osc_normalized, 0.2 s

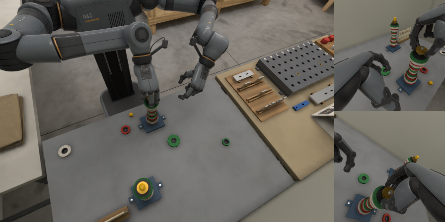R 536 38 1026, 0 0 -100, 98 -20 0, 30, tips 16 23 124, 26 69 125, 6 71 125, -13 40 59. L 533 174 992, -29 -49 -82, -91 40 9, 39, tips 17 -8 116, 27 -84 117, 6 -43 75, -13 -40 66. Camera 873 -102 1555, -42 27 -87, 45 89 6

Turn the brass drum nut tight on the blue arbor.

[-0.006, 0.001, 0.000, -0.001, 0.000, 0.549, 0.26, -0.001, -0.009, 0.000, 0.000, 0.006, 0.000, 0.000, 0.014, 0.000, 0.000, 0.000, 0.000, 0.000, 0.000, 0.000, 0.000, 0.000, 0.000, 0.20, 0.000, 0.000, 0.000, 0.000, 0.000, 0.000, 0.000, 0.000, 0.000, 0.000, 0.000, 0.000]
